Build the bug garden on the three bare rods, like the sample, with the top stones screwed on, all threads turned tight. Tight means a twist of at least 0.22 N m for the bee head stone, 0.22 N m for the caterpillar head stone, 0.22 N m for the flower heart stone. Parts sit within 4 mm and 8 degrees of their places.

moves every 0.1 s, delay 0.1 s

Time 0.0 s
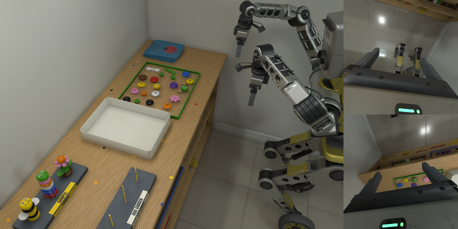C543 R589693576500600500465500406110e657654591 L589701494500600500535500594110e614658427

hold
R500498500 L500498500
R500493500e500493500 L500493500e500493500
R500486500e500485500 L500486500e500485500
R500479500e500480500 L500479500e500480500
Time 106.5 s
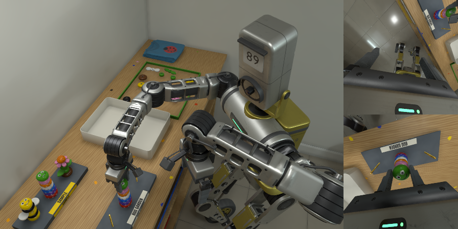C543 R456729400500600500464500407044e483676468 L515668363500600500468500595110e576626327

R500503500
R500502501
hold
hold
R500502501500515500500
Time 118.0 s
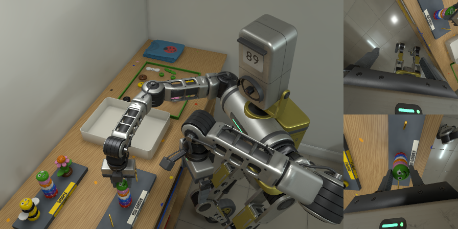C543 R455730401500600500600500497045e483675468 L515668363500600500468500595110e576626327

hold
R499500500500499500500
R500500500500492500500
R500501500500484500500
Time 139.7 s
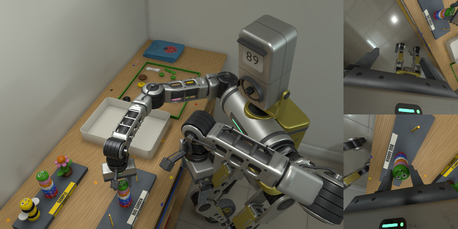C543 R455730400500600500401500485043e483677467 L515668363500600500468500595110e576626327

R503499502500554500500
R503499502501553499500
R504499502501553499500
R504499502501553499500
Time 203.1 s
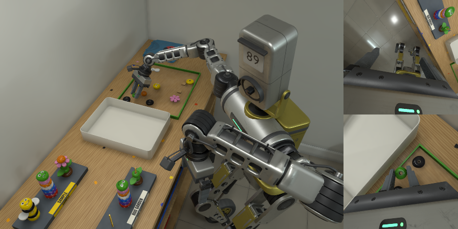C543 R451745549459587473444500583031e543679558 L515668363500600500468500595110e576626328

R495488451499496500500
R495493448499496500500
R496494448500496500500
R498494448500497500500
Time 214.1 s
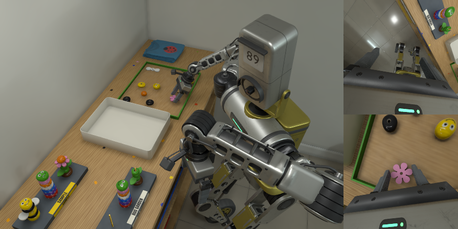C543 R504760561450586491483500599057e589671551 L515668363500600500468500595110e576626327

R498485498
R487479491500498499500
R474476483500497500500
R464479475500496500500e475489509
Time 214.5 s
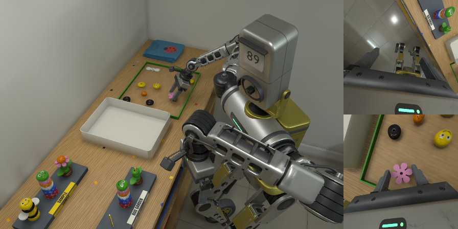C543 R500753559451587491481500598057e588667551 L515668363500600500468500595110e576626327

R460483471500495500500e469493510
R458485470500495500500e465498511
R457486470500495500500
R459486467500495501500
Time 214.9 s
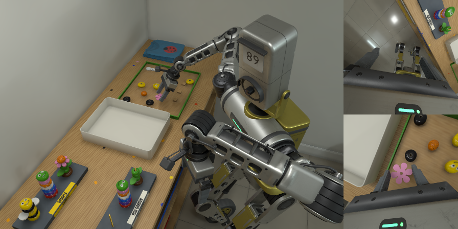C543 R483745546452587487474500597057e575664555 L515668363500600500468500595110e576626328

R463489463500495501500
R467490459500495500500
R470492456500495500500
R471493455500495500500e465516502
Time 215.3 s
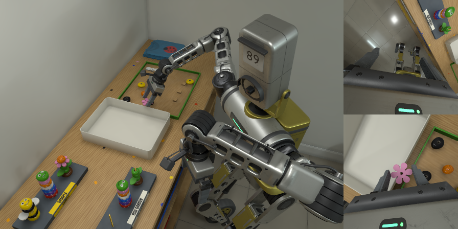C543 R467740529453587484467500594057e559665558 L515668363500600500468500595110e576626327

R473493454500495500500
R477492452499495501500
R482493450499495501500
R487493448500495500500
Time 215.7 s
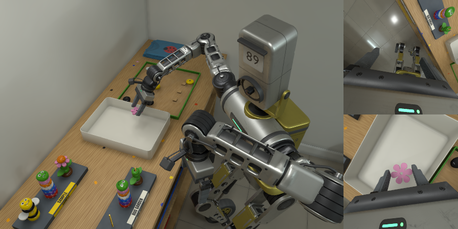C543 R456737509454586480460500592057e542672558 L515668363500600500468500595110e576626328

R491493447500495500500
R496493446500495500500
R500493446500495500500
R504493446500495500500
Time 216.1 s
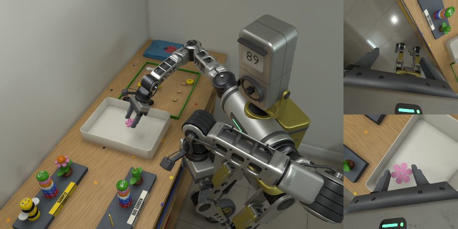C543 R453734485456587476453500588057e526679553 L515668363500600500468500595110e576626328

R507493447500495500500
R513493448500495500500e467510477
R517493449500495500500e468507475
R520493450499494500500e470506473
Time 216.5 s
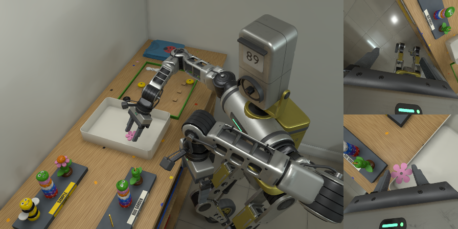C543 R457731462458587473446500584057e511684544 L515668363500600500468500595110e576626328

R522494450499494500500
R522494451500495500500
R521494453500495500500
R517498462500496500500
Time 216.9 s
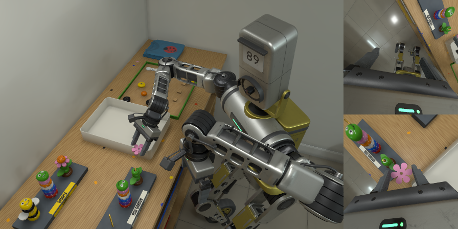C543 R467728440460587470440500580057e497688530 L515668363500600500468500595110e576626328

R512504474500497500500
R506506487
R502506496
R500504500
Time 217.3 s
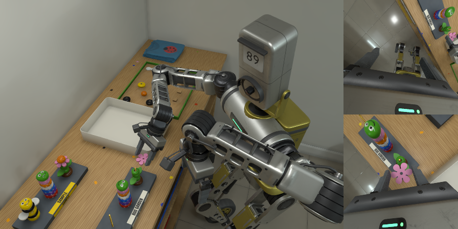C543 R471730430461587469437500578057e491690519 L515668363500600500468500595110e576626328

hold
R500501500
R500501500
hold
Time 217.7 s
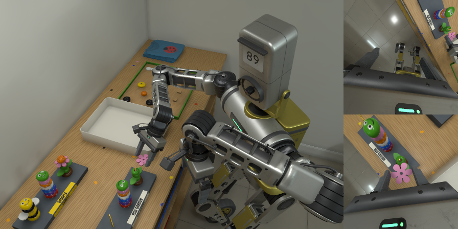C543 R471731430461587469437500578057e491691519 L515668363500600500468500595110e576626327

hold
R495500496
R490501492
R486502489e494497488
R484503487500501500500
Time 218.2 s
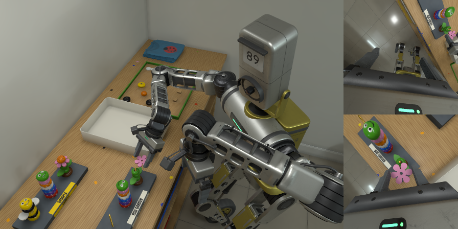C543 R469731429461587469437500578057e490691518 L515668363500600500468500595110e576626327

R487503490
R491504493
R495504496
R498504498
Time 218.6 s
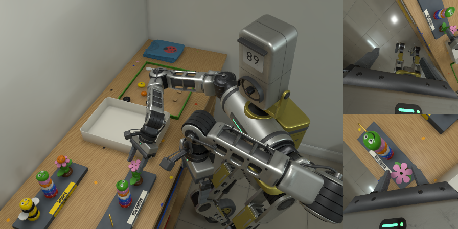C543 R463732424461587469438500578057e488691513 L515668363500600500468500595110e576626327

R499504500
R500504501
R500505501
R500505500
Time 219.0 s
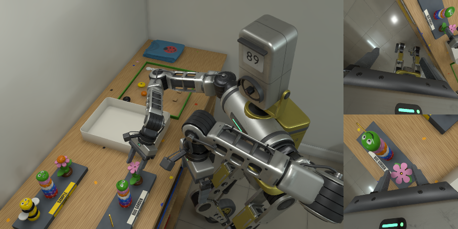C543 R463734424461587469438500578057e488692513 L515668363500600500468500595110e576626327

R500506500
R501507500
R500506500
R500503500
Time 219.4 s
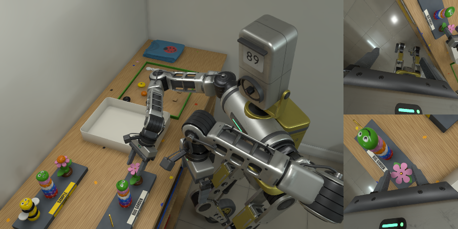C543 R463737424461587469438500578057e488693513 L515668363500600500468500595110e576626328

hold
hold
hold
R500500500500500500510
R500500500500500500509
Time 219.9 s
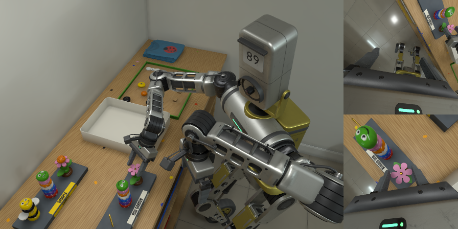C543 R463738424461587469438500578057e488694513 L515668363500600500468500595110e576626328

hold
hold
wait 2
R500492500
R499485502500499500492
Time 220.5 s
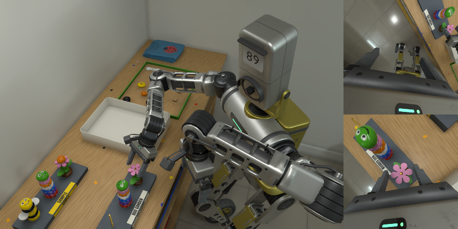C543 R463738424461587469438500578066e488694513 L515668363500600500468500595110e576626328

R498483513501493499500
R498486525503487497492
R498492534504484496500
R498500538504483496492
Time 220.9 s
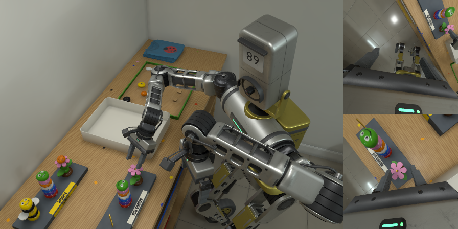C543 R462731429466588467430500572051e490690519 L515668363500600500468500595110e576626327

R498505541504482496500
R499507543505482497500
R499506545505482498500
R499506547505482498500
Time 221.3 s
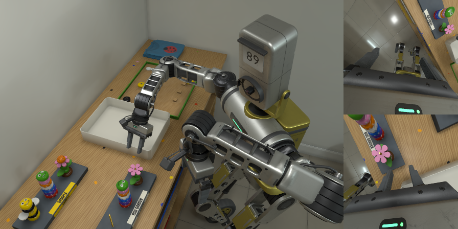C543 R461732447480592466414500551043e499687533 L515668363500600500468500595110e576626327

R499507550505482498500
R499507553506482498500
R499506554506482498500
R499506555506482499500
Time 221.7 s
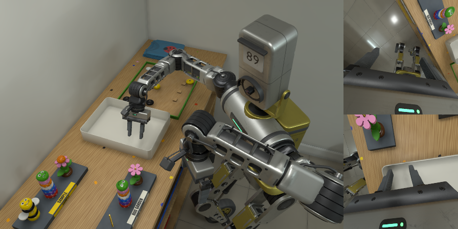C543 R461735469491595469403500526043e510684543 L515668363500600500468500595110e576626327

R500506556506482500500
R500506556505483500500
R500506556505483500500
R500506556506483500500
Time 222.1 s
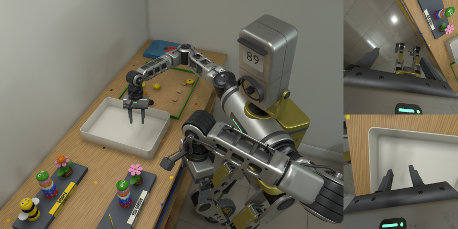C543 R461738494500597475400500500043e519681550 L515668363500600500468500595110e576626327

R500506556506484501500
R500506556505484501500
R500505556505484501500
R501506555505484501500
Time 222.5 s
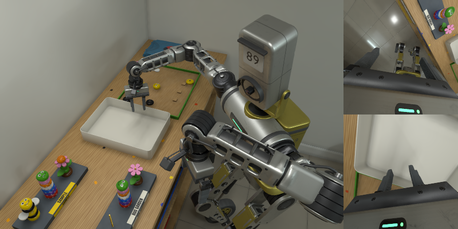C543 R461740518504599483403500475043e526679553 L515668363500600500468500595110e576626327

R501506555505484502500
R501507556505484503500
R501509556505484503500
R501510555505484503500
